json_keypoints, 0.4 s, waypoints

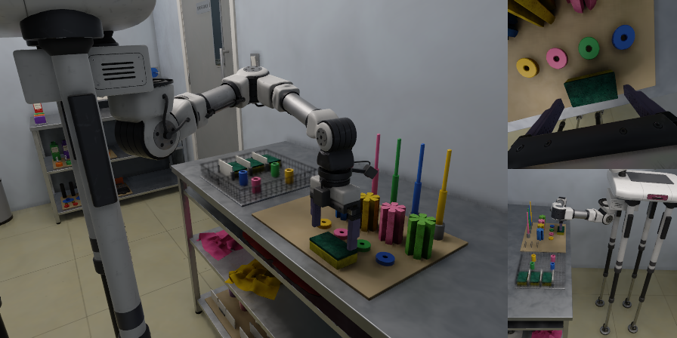R 555 -238 71, 0 0 -100, -5 -100 0, 110. Base. Camera 66 -739 471, 47 81 -33, 85 -52 -5
{"arm": {"points": [555.5, -237.3, 190.5, 558.5, -173.2, 70.2, 551.9, -302.5, 70.8]}, "base": [0.0, 0.0, 0.000]}

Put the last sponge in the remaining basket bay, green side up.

{"arm": {"points": [554.5, -236.7, 169.9, 559.3, -171.9, 50.0, 551.5, -301.2, 49.8]}}
